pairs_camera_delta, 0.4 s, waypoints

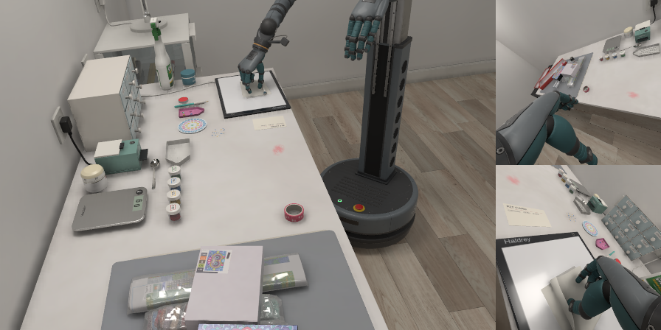R 24 -286 1603, 10 81 58, -76 44 -48, 21, tips 15 20 125, 15 69 126, 6 43 73, -10 40 64, -21 39 58. L 285 -301 1092, 9 81 58, 61 -50 61, 96, tips 15 12 123, 21 -106 124, 4 -106 125, -13 -107 122, -28 -104 102. Camera 1459, -9 -81 -58

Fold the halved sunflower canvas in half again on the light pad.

R: position x=-8 y=-6 z=-5 rotation rx=+0.0 ry=-0.1 rz=+0.1 grip=-2 thumb thumb_x=+0 thumb_y=+2 thumb_z=+0 index index_x=+0 index_y=+2 index_z=+0 middle middle_x=+0 middle_y=+0 middle_z=+1 ring ring_x=+0 ring_y=+0 ring_z=+1 little little_x=-1 little_y=+0 little_z=+1 | L: position x=+1 y=+0 z=+0 rotation rx=+0.0 ry=-0.1 rz=+0.0
